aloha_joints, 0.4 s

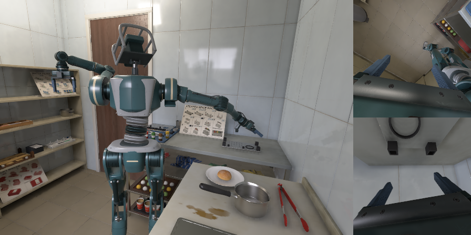R joints -32 78 10 53 35 -53 -94, 186 -895 129, -19 -78 -60, 98 -15 -12, 110. L joints 110 0 58 122 55 104 48, 154 472 425, 0 0 -100, 0 -100 0, 110. Torso joints 480. Base. Camera -1039 -165 519, 97 -8 -22, -8 -100 3
[1.923, 0.006, 1.015, 2.131, 0.964, 1.808, 0.830, 1.00, -0.566, 1.368, 0.174, 0.929, 0.606, -0.928, -1.634, 1.00, 0.480, 0.000, 0.000, 0.000]

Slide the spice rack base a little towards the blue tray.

[1.923, 0.006, 1.015, 2.130, 0.964, 1.808, 0.830, 1.00, -0.629, 1.334, 0.308, 0.897, 0.695, -0.994, -1.614, 1.00, 0.480, 0.000, 0.000, 0.000]
